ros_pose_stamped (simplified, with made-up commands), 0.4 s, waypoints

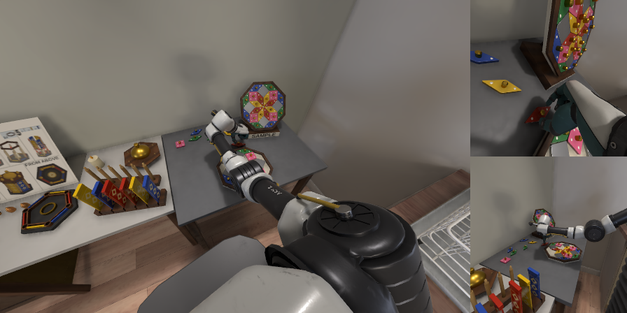R 594 -425 822, 0 -3 -100, 9 -100 3, 17, tips 15 24 124, 15 69 125, 6 43 74, -10 40 66, -21 39 60. Base. Camera 79 -47 1433, 53 -37 -76, -55 -84 2
pose: {position: {x: 0.5940, y: -0.4253, z: 0.8215}, orientation: {x: 0.999, y: 0.043, z: 0.001, w: 0.015}}
gripper: {position: 0.0172}
thumb: {thumb_x: 0.0150, thumb_y: 0.0241, thumb_z: 0.1244}
index: {index_x: 0.0154, index_y: 0.0694, index_z: 0.1252}
middle: {middle_x: 0.0062, middle_y: 0.0432, middle_z: 0.0742}
ring: {ring_x: -0.0097, ring_y: 0.0401, ring_z: 0.0661}
little: {little_x: -0.0214, little_y: 0.0391, little_z: 0.0597}
base: {forward: 0.0000, left: 0.0000, turn_left: 0.000}

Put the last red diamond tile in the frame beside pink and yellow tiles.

pose: {position: {x: 0.5944, y: -0.4260, z: 0.8059}, orientation: {x: 0.999, y: 0.042, z: 0.000, w: 0.016}}
gripper: {position: 0.0066}
thumb: {thumb_x: 0.0151, thumb_y: 0.0320, thumb_z: 0.1244}
index: {index_x: 0.0156, index_y: 0.0625, index_z: 0.1252}
middle: {middle_x: 0.0061, middle_y: 0.0435, middle_z: 0.0736}
ring: {ring_x: -0.0097, ring_y: 0.0402, ring_z: 0.0659}
little: {little_x: -0.0211, little_y: 0.0391, little_z: 0.0590}
base: {forward: 0.0000, left: 0.0001, turn_left: 0.000}
